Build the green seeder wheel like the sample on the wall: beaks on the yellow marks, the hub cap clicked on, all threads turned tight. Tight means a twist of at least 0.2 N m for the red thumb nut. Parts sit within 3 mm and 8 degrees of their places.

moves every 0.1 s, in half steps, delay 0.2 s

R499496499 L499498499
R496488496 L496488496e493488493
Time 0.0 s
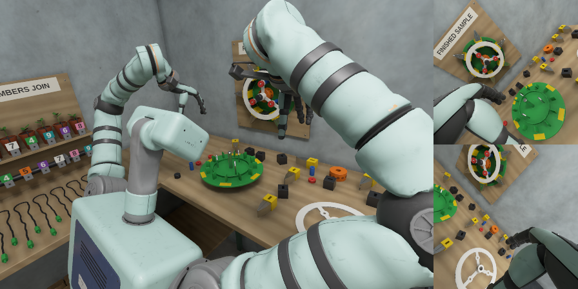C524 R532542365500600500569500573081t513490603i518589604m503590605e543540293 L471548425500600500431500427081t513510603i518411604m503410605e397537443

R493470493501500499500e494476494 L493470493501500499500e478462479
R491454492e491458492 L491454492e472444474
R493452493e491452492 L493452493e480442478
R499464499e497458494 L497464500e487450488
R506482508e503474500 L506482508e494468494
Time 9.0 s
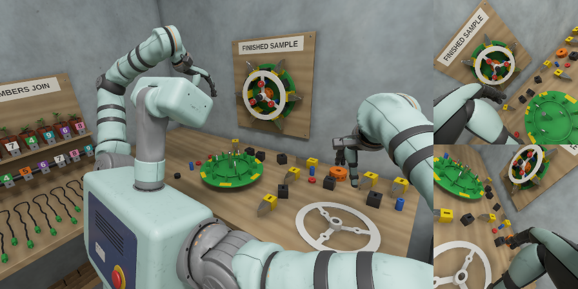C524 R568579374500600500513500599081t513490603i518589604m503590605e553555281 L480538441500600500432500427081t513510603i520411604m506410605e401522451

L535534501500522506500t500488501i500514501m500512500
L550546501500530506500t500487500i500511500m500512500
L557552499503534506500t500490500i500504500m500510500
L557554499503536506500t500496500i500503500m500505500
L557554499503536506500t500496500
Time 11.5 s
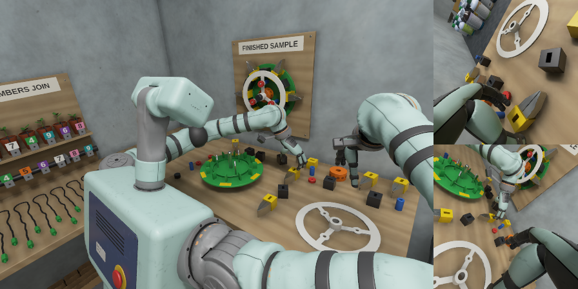C524 R568579374500600500513500599081t513490603i518589604m503590605e553555281 L556611441501595532426479564049t512492604i520430606m506430605e469576451

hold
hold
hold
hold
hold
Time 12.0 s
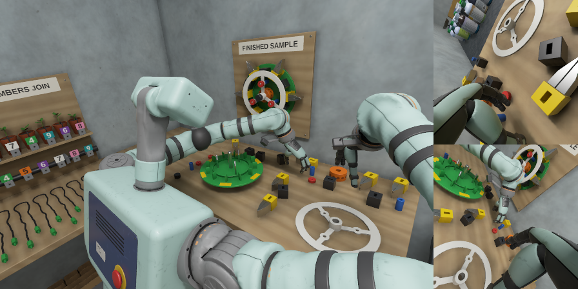C524 R568578374500600500513500599081t513490603i518589604m503590605e553555281 L558612442503594533428479566049t512492604i520430606m506430605e470577449

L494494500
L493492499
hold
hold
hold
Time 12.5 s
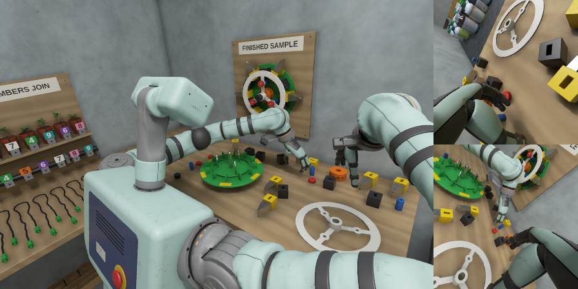C524 R568579374500600500513500599081t513490603i518589604m503590605e553555281 L558612441503594533428479566049t512492604i520430606m506430605e470577450

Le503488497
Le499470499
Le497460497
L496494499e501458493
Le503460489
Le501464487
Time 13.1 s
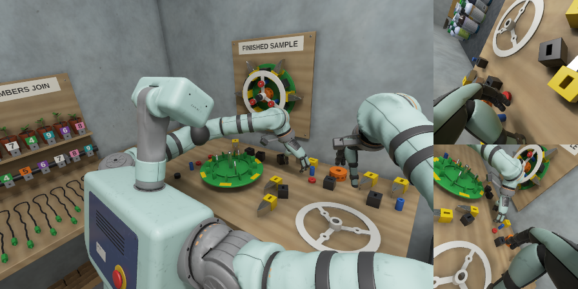C524 R568579374500600500513500599081t513490603i518589604m503590605e553555281 L558612441503594533428479566049t512492604i520430606m506430605e468568450

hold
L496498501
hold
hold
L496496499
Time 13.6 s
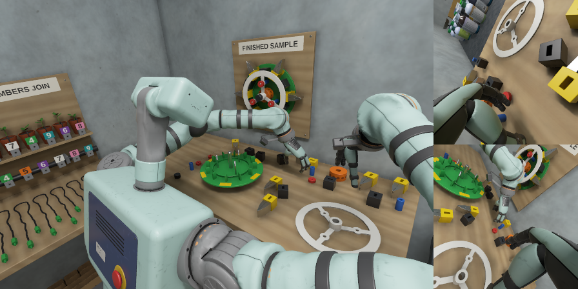C524 R568579374500600500513500599081t513490603i518589604m503590605e553555281 L558611442503594533428479566049t512492604i520430606m506430605e468563449

L493496496t500497500i500503500m500503500
L483496492497502497500t501494500i500502500e489494511
L467496485494504494500t501481497i500508499m500508498e472490529
L449496472490506490500t500495500i500502500m500503500e453492546
L433496466487508487500t500504500i500499500m500499500e440494553
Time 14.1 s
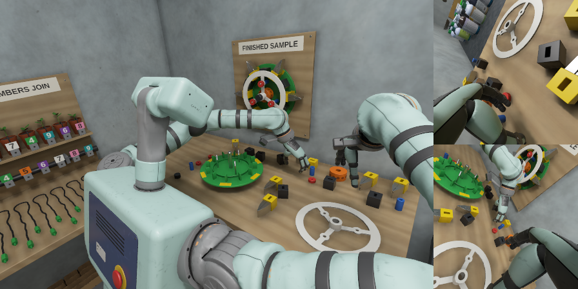C524 R568579374500600500513500599081t513490603i518589604m503590605e553555281 L556611441504595532428480566045t513489604i520432606m505432605e467562450

L429498464484510488500e437498550
L434498464484508488500
L450498471489506492500
L467496482493504496500
L483498492496502499500
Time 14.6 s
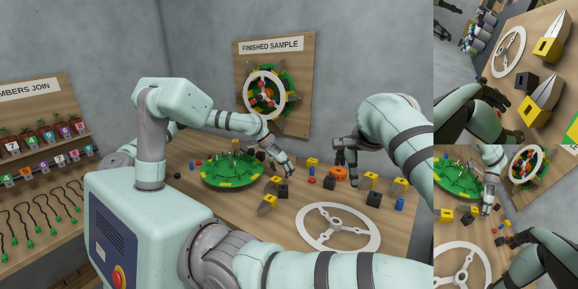C524 R568579374500600500513500599081t513490603i518589604m503590605e553555281 L541612432517596521431496573041t513487604i520433605m506433605e450559463

hold
hold
hold
hold
L497512497t500496500i500503500m500503500
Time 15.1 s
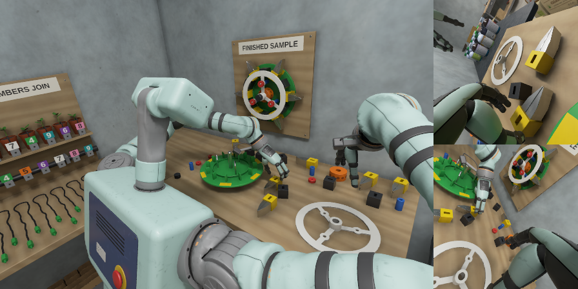C524 R568579374500600500513500599081t513490603i518589604m503590605e553555281 L537612429519597517432500574042t513488604i520433605m506433605e447559465

L499528496t500495500i500505500m500504500
L500532497t500495500i500505500m500504500
L499528499t500496500i500505500m500504500
L497516500t500496500i500505500m500504500
Lt500501500i500505500m500504500
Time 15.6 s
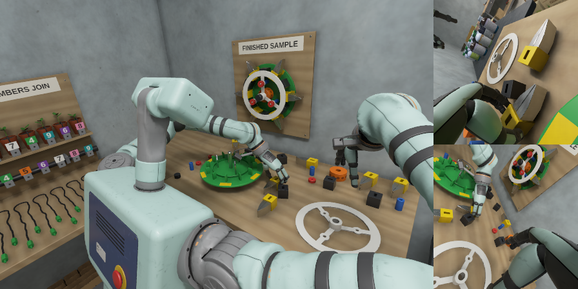C524 R568579374500600500513500599081t513490603i518589604m503590605e553555281 L537618429519597518433500574033t513483604i520438605m505438605e448563466

Lt500495499i500503499m500502499
Lt501481496i499508498m500506498
Lt503470490i499512496m499511496
Lt504469489i499514496m499513496
Lt504469488i498516495m499515495
